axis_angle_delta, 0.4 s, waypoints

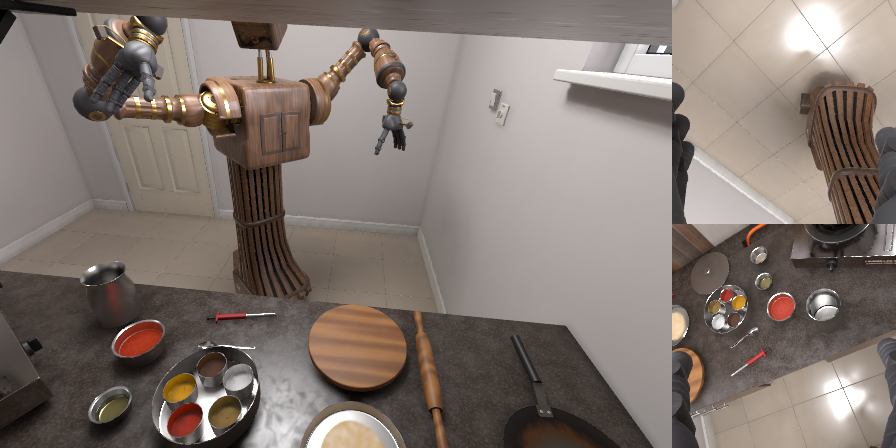R 386 -549 521, 48 -48 -73, -85 -45 -27, 126, tips 0 -76 145, 23 100 131, 0 74 147, -23 100 131. L 435 370 280, 0 0 -100, 0 -100 0, 126, tips 0 76 145, 23 -74 147, 0 -74 147, -23 -74 147. Camera 1276 -674 660, -64 58 -51, 65 76 5

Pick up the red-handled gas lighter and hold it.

right position: 1.3 -0.1 -1.5; rotation: 0.94 0.07 -0.32 3.1; gripper: 11.0; thumb: 0.0 1.2 0.0; index: 0.0 0.2 -0.2; middle: 0.0 -1.2 0.0; ring: 0.0 0.2 -0.2
left position: 0.0 0.0 0.0
